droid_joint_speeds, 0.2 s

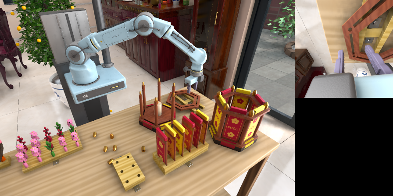R joints -54 64 0 64 -16 60 26, 450 533 56, 0 0 -100, 20 -98 0, 48. Torso joints 524. Camera 1103 -141 615, -72 39 -57, 50 87 -4

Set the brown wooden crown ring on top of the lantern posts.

[0.01, 0.12, 0.01, 0.03, 0.05, -0.18, 0.05, 0.37, 0.000]
